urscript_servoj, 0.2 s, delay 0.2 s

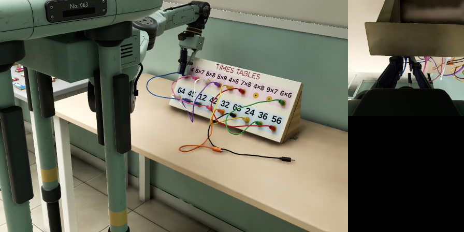R joints -37 104 102 38 -109 -113 -2, 805 214 160, -33 -1 -94, 2 -100 0, 12. Torso joints 620. Base. Camera -420 -721 636, 71 57 -40, 64 -77 3
servoj([-0.6451, 1.8144, 1.7827, 0.6654, -1.8949, -1.9694, -0.0303])
rq_move(229)
set_torso([0.620])
set_base([0.000, 0.000, 0.0000])

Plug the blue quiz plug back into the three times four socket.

servoj([-0.6505, 1.8151, 1.7810, 0.6757, -1.8963, -1.9676, -0.0355])
rq_move(199)
